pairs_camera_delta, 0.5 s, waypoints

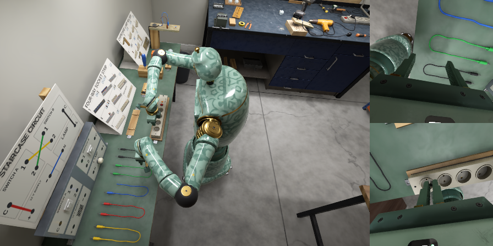R -193 -1 1183, -6 55 84, 9 -83 55, 8. L -197 223 1036, -6 56 83, -100 -9 -1, 72. Base. Camera 1085, 6 -56 -83

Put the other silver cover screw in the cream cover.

R: position x=+14 y=+52 z=-20 rotation rx=-0.3 ry=-0.5 rz=-0.3 grip=-8 | L: position x=+0 y=+0 z=+0 rotation rx=+0.1 ry=-0.3 rz=-0.6 | base forward=+0 left=+0 turn_left=+0.0
